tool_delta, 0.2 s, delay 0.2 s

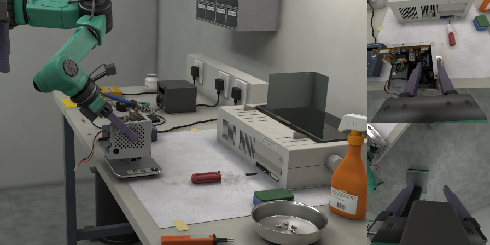R -370 222 1067, 0 100 0, -41 0 -91, 80. L -118 422 1317, 65 71 27, 39 0 -92, 36. Camera 1327, 1 28 96, 100 -3 0

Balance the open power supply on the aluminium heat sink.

R499500500500500500500 L496498505501501501464
